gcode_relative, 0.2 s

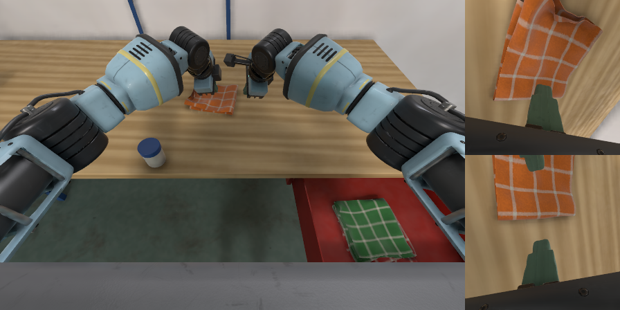R 733 -48 877, 49 20 -85, 87 3 50, 0. L 749 62 874, 48 -18 -86, 87 -2 49, 0. Base. Head 0 55. Camera 195 0 1275, 57 0 -82, 0 -100 0

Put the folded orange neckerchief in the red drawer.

T2 G91 G1 X0.0 Y0.0 Z0.0 A0.0 B0.0 C0.0 S0.3
M100 (base) 10.5 22.7 0.0
